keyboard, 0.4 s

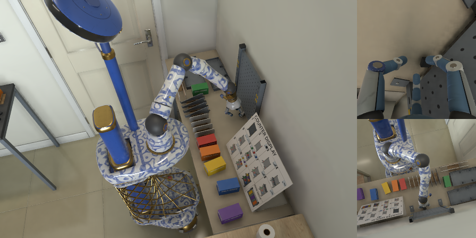R 261 1366 1093, 24 97 6, 94 -25 23, 46, tips 0 -31 146, 27 15 146, -27 15 146. Base. Camera 2217, -6 79 61, 100 8 0

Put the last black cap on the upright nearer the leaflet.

> d15 f14 w5
